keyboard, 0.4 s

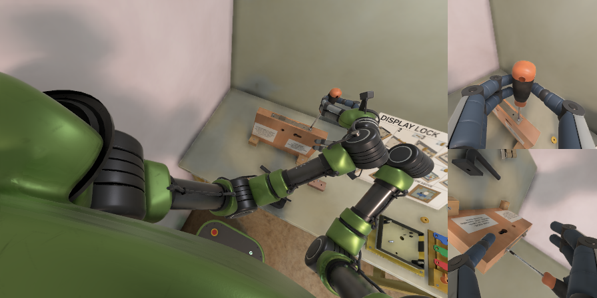R 356 592 329, -78 41 47, -56 -79 -24, 90, tips 0 -54 145, 12 53 147, -12 53 146. L 353 452 425, -18 35 92, 98 1 19, 25, tips 0 21 144, 12 -21 146, -12 -21 146. Base. Camera 825, 0 88 48, 100 0 0

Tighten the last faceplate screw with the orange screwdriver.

R> x1 L> f8 s1 e1 x15
